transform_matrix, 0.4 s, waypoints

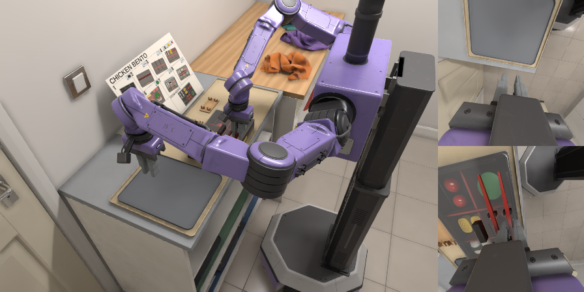R 372 111 78, 0 0 -100, -100 1 0, 14. L 476 482 215, 0 0 -100, -100 1 0, 18. Base. Camera 34 916 850, 34 -64 -69, -90 -43 -4
right matrix: -0.014 -1.000 0.005 0.372 -1.000 0.014 0.003 0.111 -0.003 -0.005 -1.000 0.078; gripper: 0.014
left matrix: -0.011 -1.000 -0.001 0.476 -1.000 0.011 -0.001 0.482 0.001 0.001 -1.000 0.215; gripper: 0.018
base: 0.000 0.000 0.000

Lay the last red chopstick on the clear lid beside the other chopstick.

right matrix: -0.015 -1.000 0.006 0.373 -1.000 0.015 0.004 0.112 -0.004 -0.005 -1.000 0.090; gripper: 0.022
